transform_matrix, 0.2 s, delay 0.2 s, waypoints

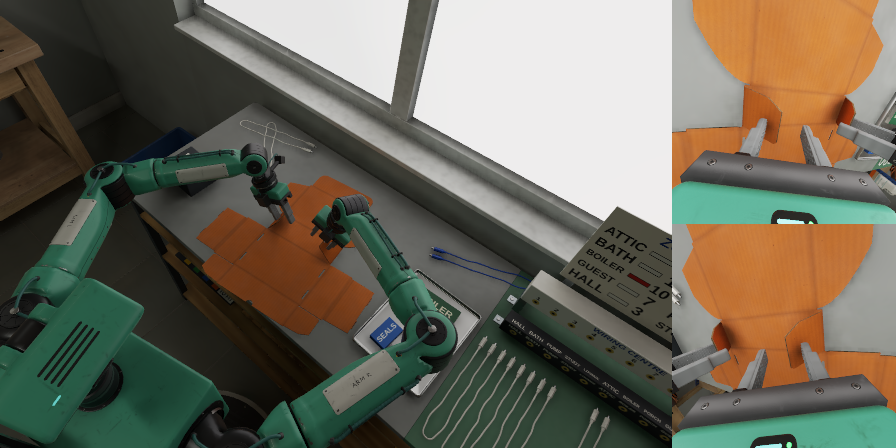R 661 -80 865, 3 39 -92, -8 -92 -39, 50. L 672 58 867, -3 -39 -92, -8 -92 39, 50. Base. Camera 46 -413 1888, 54 26 -80, 47 -88 4
right matrix: 0.996 -0.083 0.030 0.661 -0.088 -0.918 0.386 -0.080 -0.004 -0.387 -0.922 0.865; gripper: 0.050
left matrix: 0.997 -0.077 -0.029 0.672 -0.082 -0.916 -0.393 0.058 0.004 0.394 -0.919 0.867; gripper: 0.050
base: 0.000 0.000 0.000

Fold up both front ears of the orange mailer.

right matrix: 0.996 -0.084 0.025 0.656 -0.088 -0.943 0.322 -0.112 -0.003 -0.323 -0.946 0.879
left matrix: 0.997 -0.079 -0.024 0.674 -0.082 -0.943 -0.323 0.091 0.003 0.324 -0.946 0.880
